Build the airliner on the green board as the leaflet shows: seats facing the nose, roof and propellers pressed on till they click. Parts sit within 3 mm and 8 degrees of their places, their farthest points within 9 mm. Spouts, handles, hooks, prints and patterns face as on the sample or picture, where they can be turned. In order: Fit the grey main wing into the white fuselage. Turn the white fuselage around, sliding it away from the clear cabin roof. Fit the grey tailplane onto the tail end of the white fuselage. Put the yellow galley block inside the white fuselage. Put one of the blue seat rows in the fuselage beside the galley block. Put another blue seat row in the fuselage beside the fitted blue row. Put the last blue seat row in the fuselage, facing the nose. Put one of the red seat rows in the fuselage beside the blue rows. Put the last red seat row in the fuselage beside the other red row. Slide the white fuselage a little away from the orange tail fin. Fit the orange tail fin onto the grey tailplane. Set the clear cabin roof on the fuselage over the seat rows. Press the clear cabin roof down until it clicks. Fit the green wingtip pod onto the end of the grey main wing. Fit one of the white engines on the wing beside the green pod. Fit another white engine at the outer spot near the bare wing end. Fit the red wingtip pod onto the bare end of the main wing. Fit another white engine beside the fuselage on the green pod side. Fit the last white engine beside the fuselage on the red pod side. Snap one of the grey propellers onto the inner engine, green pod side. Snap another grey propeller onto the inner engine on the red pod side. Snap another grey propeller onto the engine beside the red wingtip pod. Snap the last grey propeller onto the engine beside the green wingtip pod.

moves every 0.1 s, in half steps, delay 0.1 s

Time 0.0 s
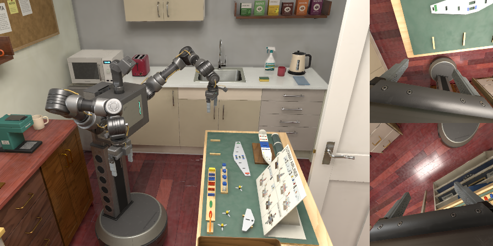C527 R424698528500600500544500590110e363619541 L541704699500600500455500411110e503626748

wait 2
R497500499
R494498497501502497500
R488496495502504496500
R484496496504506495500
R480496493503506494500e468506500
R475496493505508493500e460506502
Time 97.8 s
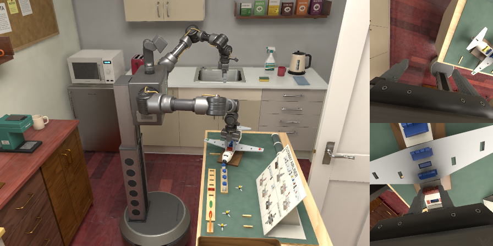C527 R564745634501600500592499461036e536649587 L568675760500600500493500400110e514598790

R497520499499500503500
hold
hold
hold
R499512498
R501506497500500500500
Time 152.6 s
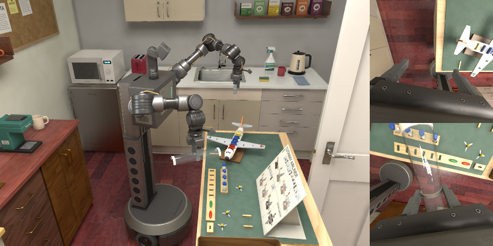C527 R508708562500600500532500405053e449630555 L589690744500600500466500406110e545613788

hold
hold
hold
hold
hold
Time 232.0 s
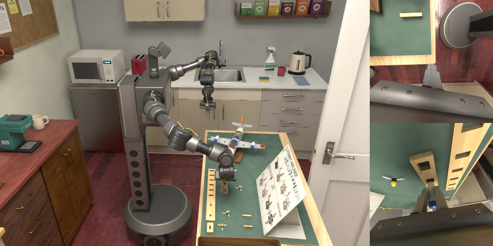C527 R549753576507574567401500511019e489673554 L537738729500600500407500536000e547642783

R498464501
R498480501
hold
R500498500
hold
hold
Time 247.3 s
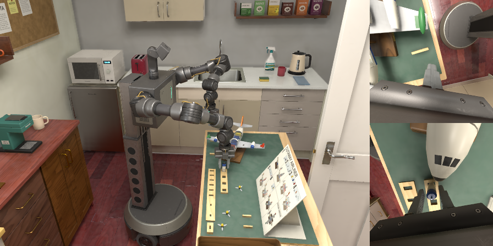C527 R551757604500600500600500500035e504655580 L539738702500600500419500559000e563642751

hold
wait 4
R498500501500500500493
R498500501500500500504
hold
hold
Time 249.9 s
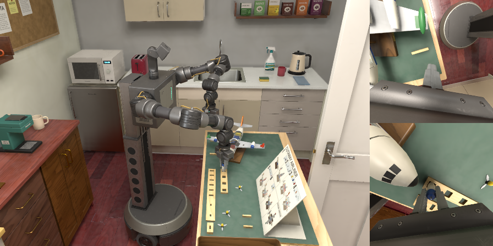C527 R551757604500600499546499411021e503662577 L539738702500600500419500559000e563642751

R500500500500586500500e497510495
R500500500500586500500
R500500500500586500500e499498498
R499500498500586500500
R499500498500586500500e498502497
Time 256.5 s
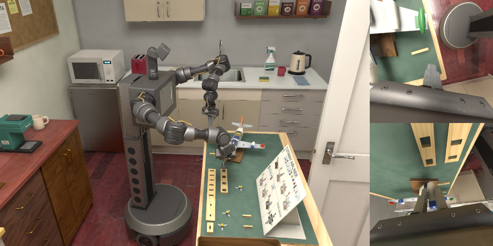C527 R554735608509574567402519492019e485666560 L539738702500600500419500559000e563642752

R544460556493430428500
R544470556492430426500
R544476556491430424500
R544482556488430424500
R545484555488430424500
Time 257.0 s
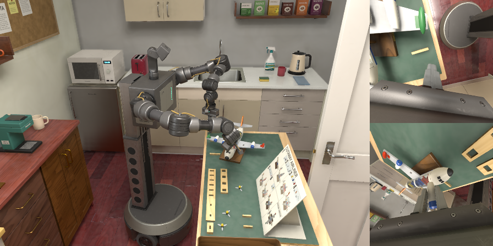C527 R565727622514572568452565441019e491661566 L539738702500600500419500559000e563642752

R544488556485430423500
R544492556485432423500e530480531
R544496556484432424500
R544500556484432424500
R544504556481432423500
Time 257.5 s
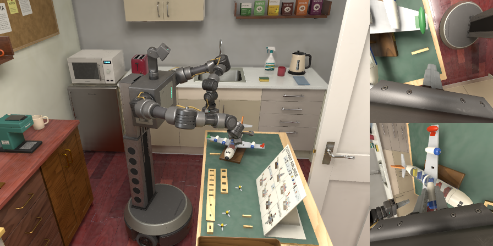C527 R576725634519570569530562428019e500657575 L539738702500600500419500559000e563642752

R544510556481434423500
R543518554479436424500
R538538550481442430500
R533550541482450441500
R519556526491470464500
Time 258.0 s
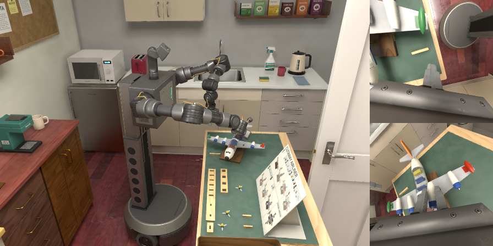C527 R587732649525568569591507459019e509659585 L539738702500600500419500559000e563642752

R509548511495486484500
R500530500
R500510500
hold
R498500501
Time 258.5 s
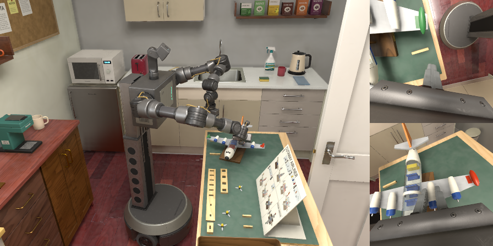C527 R588739650526567569594500465019e511664587 L539738702500600500419500559000e563642752

hold
R500504500
R502510499500502500500
R503514501
R503514501
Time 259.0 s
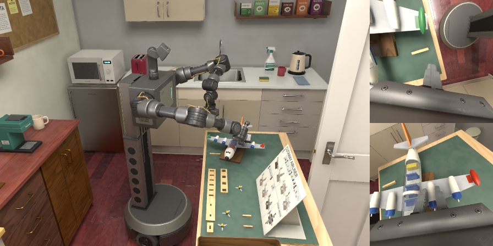C527 R588741650526568569593500464019e511665588 L539738702500600500419500559000e563642752

R500512500
R499514498
R499510498
hold
hold
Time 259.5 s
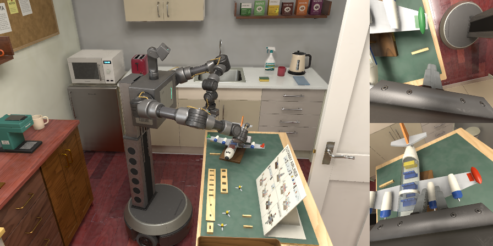C527 R588743650527567569593500464019e511667588 L539738702500600500419500559000e563642752

hold
R497510499
R497516499
R496522500498500504500
R493526500
hold
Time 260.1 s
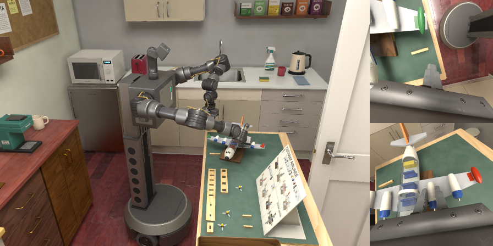C527 R588744650527567569593499464019e511668588 L539737702500600500419500559000e563642752

hold
hold
R495512499 L513494486498498501500
R495504499497500506511 L524486470497494502500
R495502499 L539478447495488503500
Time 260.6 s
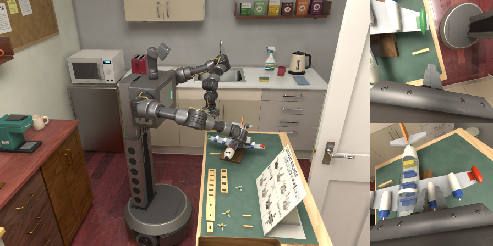C527 R588744650526568569593501464028e511667588 L542736698499600498417500556000e563642752

R496496500 L550472430491484505500
R499478498 L561468414489480504500
R499462498498500501500 L569472407487478505500
R496450489497506506500 L567482408490480506500
R490448471494514513496 L562496416490482506500e494510453
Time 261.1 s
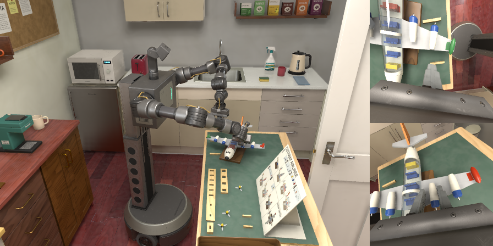C527 R587738649526569567593502462030e510662587 L556730679496599490410500543000e562643745

R476460438487532529500 L545518435490486503500e498522460
R463474408482548541500 L529538458494490501500
R457488389479560547500 L514548480
R454500381476566546500 L506544494
R454508376474570543500 L500528500
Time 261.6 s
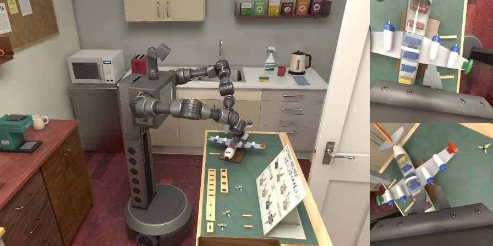C527 R578732624524587543561521423026e503648581 L563739669494599486407500537000e562649737

R453510375472574539500e477480481
R452512373471576533500e477494476 L500502500
R452514373471576526500e483496482
R452518373471578521500
R453518370468580516500e488508484
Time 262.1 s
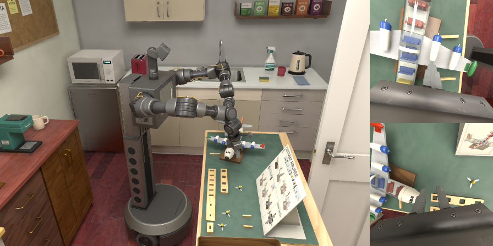C527 R567735596518598511503510401026e497645576 L563739669495599486407500537000e562651737

R453520370467582510500
R451520371466580506500
R450522370465580499500
R453522370465578495500
R453524370463576489500
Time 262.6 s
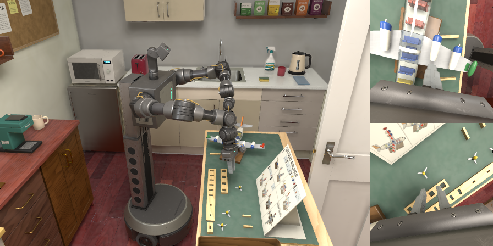C527 R555740564509596473439484422026e494649571 L563739669495599486407500536000e562651737

R451524367460576484500
R453524368459572477500e496532489
R453526368460568475500e498540489
R453530368460564470500e497548488
R454532372461560469500e497558488
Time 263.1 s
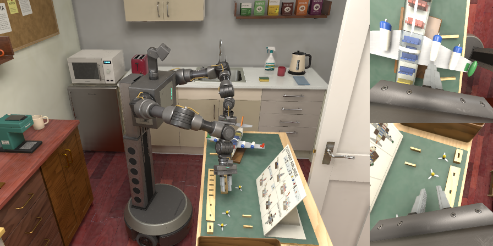C527 R543746528499579438403485483026e493658568 L563739669495599486407500536000e562650737

R461536381464548470500e497566488
R467538392469538474500e493572488
R478536418478524482500e491564489 Le500502500
R488532447e492546491
R494520473496502498500e492528493
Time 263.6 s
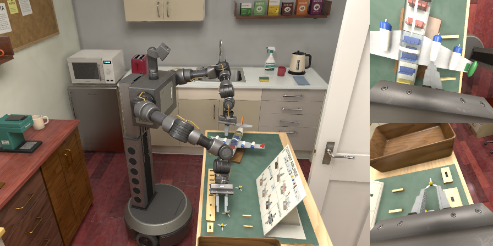C527 R537754508494567426400500508026e492673565 L563739669495599486407500537000e562651737

hold
hold
hold
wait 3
R501500502
hold
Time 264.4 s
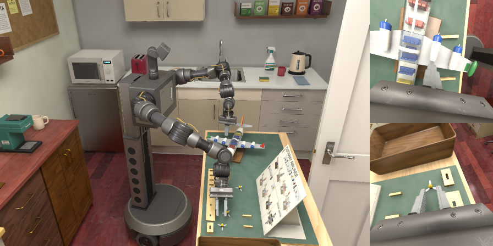C527 R536755507494567426400500508026e491674565 L563739669495599486407500536000e562651737

hold
hold
R504508491
R507518480500502500500e507530508
R504528470
R499532466
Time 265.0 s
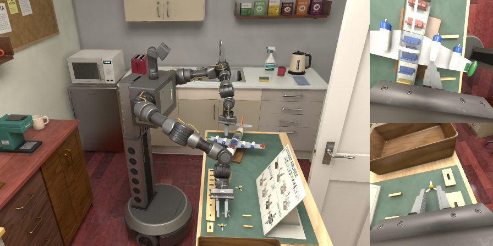C527 R537758504493567426400500509026e492679566 L563740669495599486407500536000e562651737

R499526470
R497518479
R498508489
hold
hold
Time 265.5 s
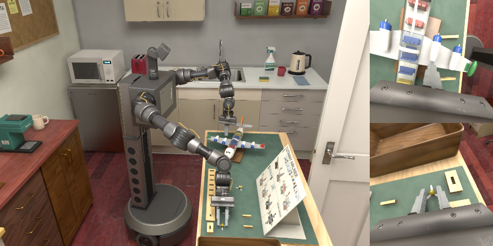C527 R537763499493567426400500509026e493683567 L563739669495599486407500536000e562651737

R500498500500500500474
R500498500
hold
hold
hold
hold
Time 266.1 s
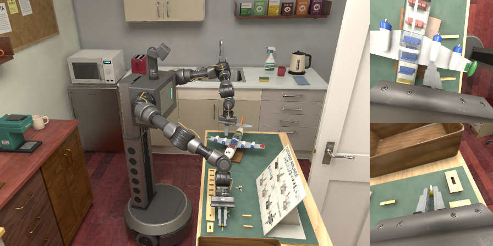C527 R537763499493567426400500509011e493683567 L563739669495599486407500536000e562651737

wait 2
R501482502
R501462506502500499500
R502446531510500497500
R505440560518502492500
R509440592528502488500
R512446616536502486500
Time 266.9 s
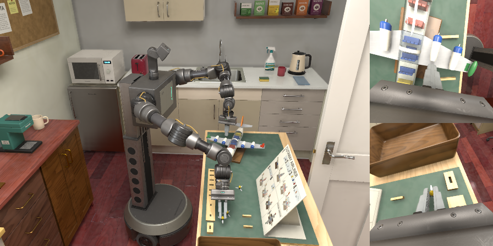C527 R538752507496573432400503509011e487671562 L563739669494599486407500536000e562651737

R514454633542502485500e476428486
R514460635543504487500e486430496
R514464640544504488500e490428503
R512468641544506488500e487446501
R513468643546506487500e487452501
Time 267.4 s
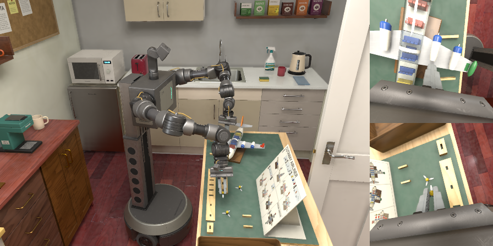C527 R542741539505591460402511514011e483655560 L563739669494599486407500536000e562651737

R514472644547506489500e485470497
R514474644547504489500e485484495
R515474646548504491500e490496494
R515474646548504491500e493502495
R515478646548506491500
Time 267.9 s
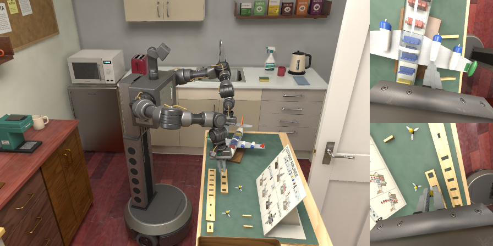C527 R545734574513599496404514523011e480651559 L563739669495599486407500537000e562651737

R514480649546506492500
R514480649547504494500
R516482648547504494500
R516486648548504495500
R516490648548504495500
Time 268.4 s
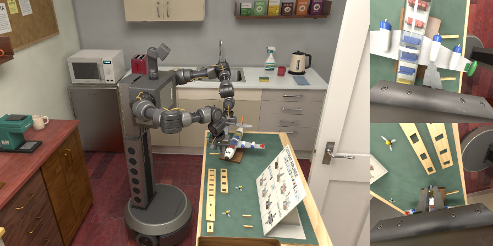C527 R549729610520593532406510532011e481658559 L563739669495599486407500536000e562651737

R515496646548502495500
R516508632542502497500
R514520612535502496500
R512532576522502499500
R508536542
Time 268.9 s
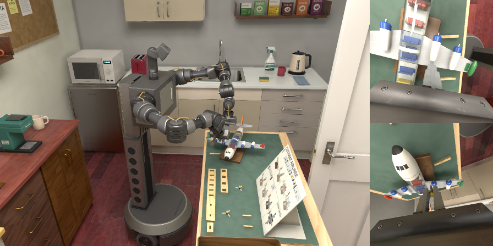C527 R552731641524576560407501536011e487673562 L563739669495599486407500536000e562651737

R504526519504500500500e511516507
hold
hold
hold
hold
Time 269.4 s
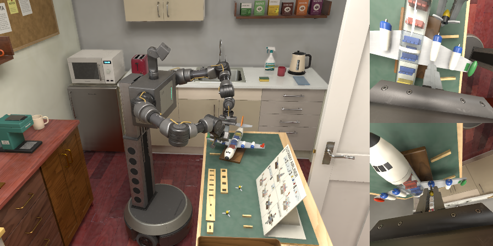C527 R553735645524574562407500536011e488675563 L563739669495599486407500536000e562651737

R500512500 L500512500
R500526500500502500500 L500524500
R500536500 L498530497498500501500
R500538500 L499528494
R502536503 L498518497
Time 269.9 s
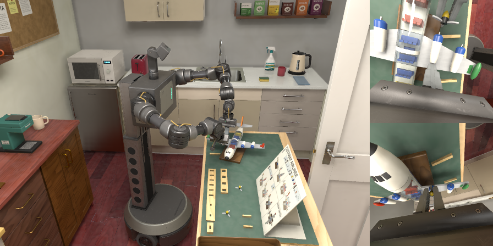C527 R553743645524574562407500537011e488678563 L563745669494599485407500536000e563654737

R501530506
R501518506
hold
L500500500
hold
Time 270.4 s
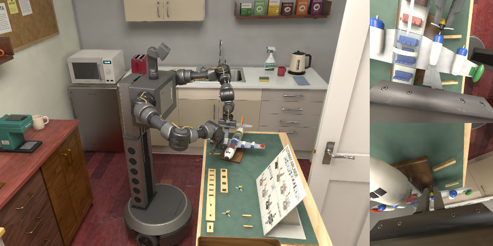C527 R554746646524574562407500537011e489681564 L563746669494599485407500536000e563655737

hold
R500498500
hold
R501498502 L499500498
R503498505
R505500509
R504500511
R503500510
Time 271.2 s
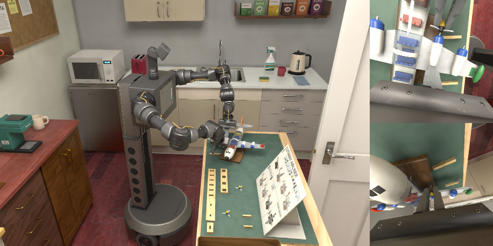C527 R554746647524574562407500537011e490681565 L563746668494599485407500536000e563655736

R503498510
R502498508502500499500
R501500506
L500498500
hold
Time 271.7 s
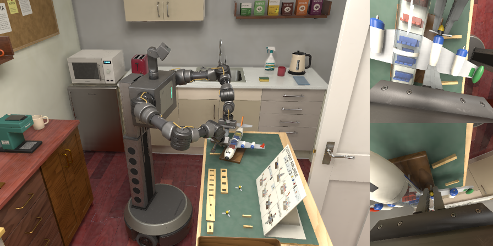C527 R555746648524574563407500537011e491682566 L563746668494599485407500536000e563655736

hold
R501500506 L497500495
R503498510 L495500491498500501500
R504498514502498499500 L493498488497502502500
R506498518503498498500 L492498482495502503500
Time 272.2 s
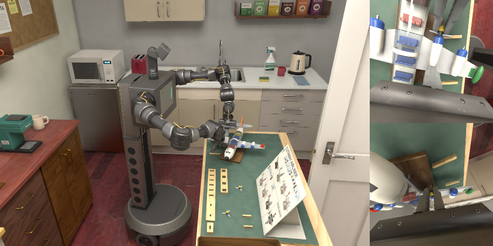C527 R555745649524574562407500536011e491682566 L563745668494599486407500537000e563655736

R506498522505498497500 L490496478492502502500
R508498526 L488496475
L488496475
hold
L488496475490502503500
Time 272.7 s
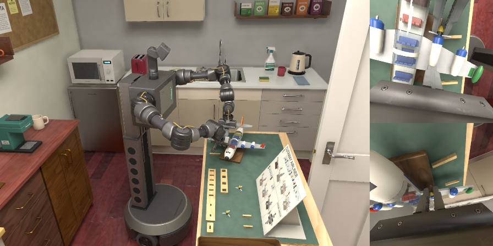C527 R555745649524574563407500536011e491682566 L563746668494599486407500536000e563655736

hold
hold
R503500517 L492498482492502502500
R502500511503500498500 L496498489495502503500
R499502503502500499500 L498500497497500502500
R498502497500500500500 L501500502498500501500
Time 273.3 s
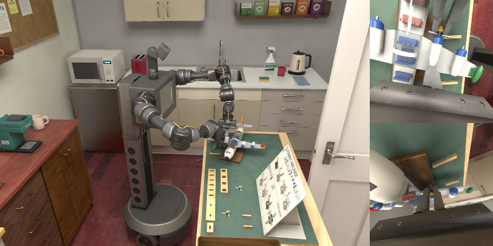C527 R555745649525574563407500537011e491682566 L563745668494599486407500537000e563655736

R497502495 L503500505
L504500507
hold
hold
hold
